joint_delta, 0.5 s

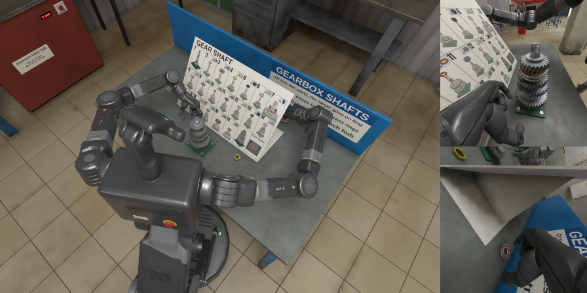R joints 40 57 -13 73 87 -76 -85, 545 -478 879, 39 -14 -91, 35 94 0, 42, tips 15 8 125, 15 86 125, 6 44 74, -10 40 66, -21 39 60. L joints 83 20 -88 62 128 -80 -45, 463 20 876, -51 0 -86, 1 100 0, 39, tips 16 -10 115, 15 -84 116, 6 -44 74, -10 -40 66, -22 -39 60. Torso joints 256. Base. Camera -265 -270 1924, 50 10 -86, 18 -98 -1

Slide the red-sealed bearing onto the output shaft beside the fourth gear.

R592400438369434531451501t500500500i500501500m499500501r500500500l500501500 L500501500503500501502501t500500500i500500500m499501500r500500500l500500500 B500500500
